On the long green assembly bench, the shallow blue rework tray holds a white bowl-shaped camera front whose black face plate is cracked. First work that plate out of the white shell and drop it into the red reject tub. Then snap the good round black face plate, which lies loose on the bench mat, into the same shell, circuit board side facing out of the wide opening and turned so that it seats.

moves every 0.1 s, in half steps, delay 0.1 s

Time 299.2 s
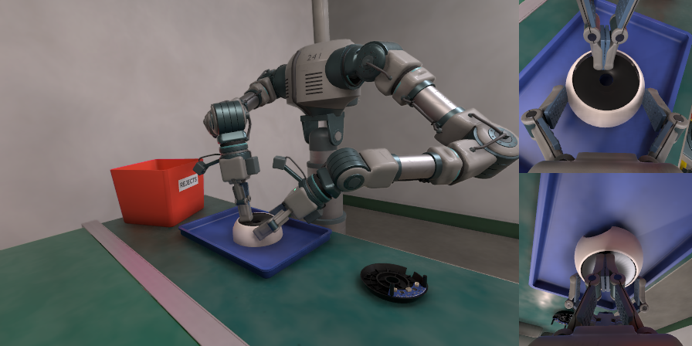C512 R489555393510599493527505596000e470501476 L499560391423558527532499595096e619526391

hold
hold
R512538512
R513538505 L491502500
R511538500 L492502501
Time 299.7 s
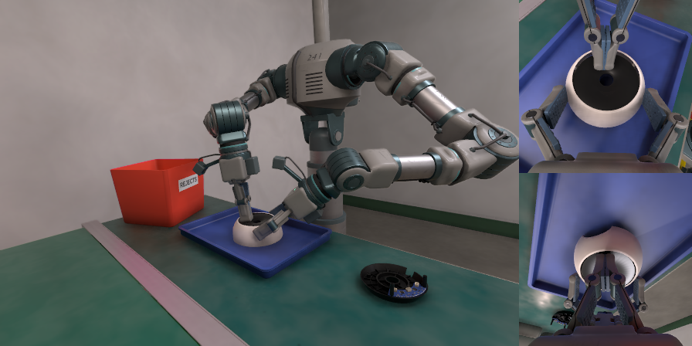C512 R489555393511599494527503596000e471501475 L499560391424559527533499594096e619526391

R511540495 L492502506
R508540490 L493502508
R507540486 L493502510
R504540480 L494502511
R503538479 L495502513
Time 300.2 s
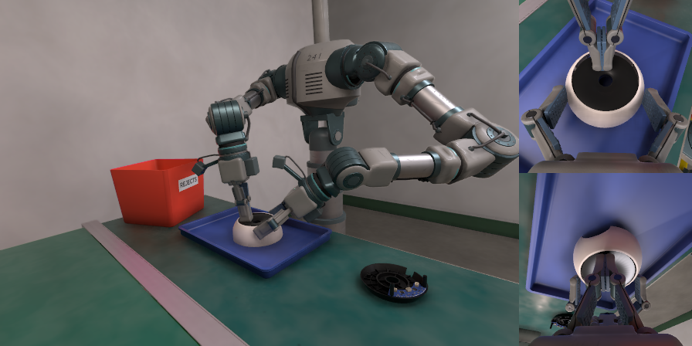C512 R488555393511599498527499596000e474499472 L499560391423559524531501595096e619526392

L496502515
hold
hold
R509538491 L495502513
R511538495 L494500511
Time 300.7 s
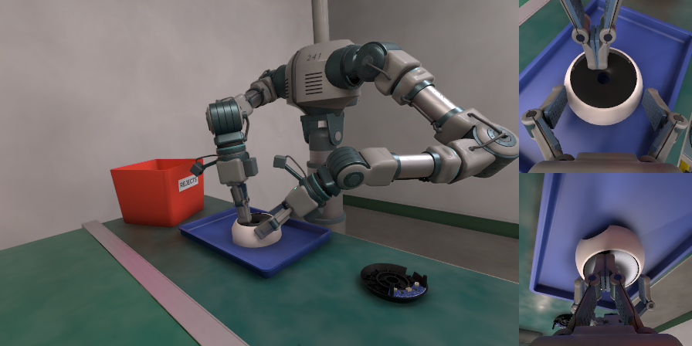C512 R488555392511599498527499596000e475498471 L500560391422559523529501596096e620526392

R512538501 L493500508
R513540505 L493500503
R514540511 L492502501
R516540515 L493504499
R515540519 L495502498
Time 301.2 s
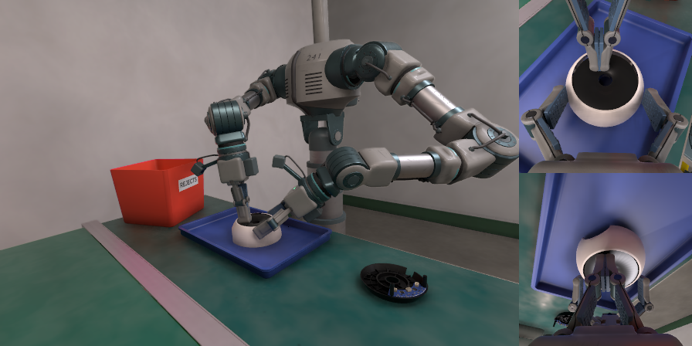C512 R488555392510599494527503596000e472500474 L499559390423558525531500595096e619526392

R517540523 L497502499
hold
L493500494
R512538517
hold
L493500494
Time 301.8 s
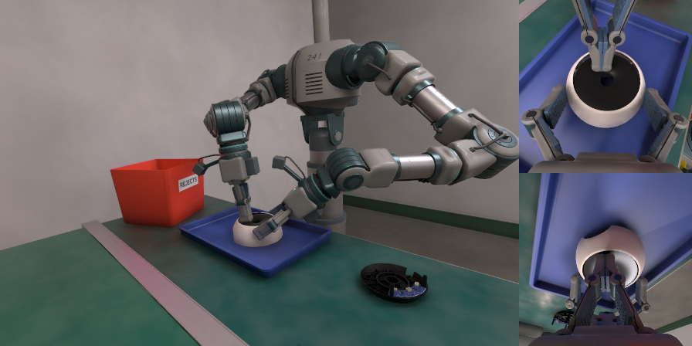C512 R489555393511599493527504596000e470501476 L499560391423558527532499595096e619526391

R511540515
R510540513 L494500496
R509542511 L495502498
R509544509
R508544507 L496502500
R507544506 L496502502
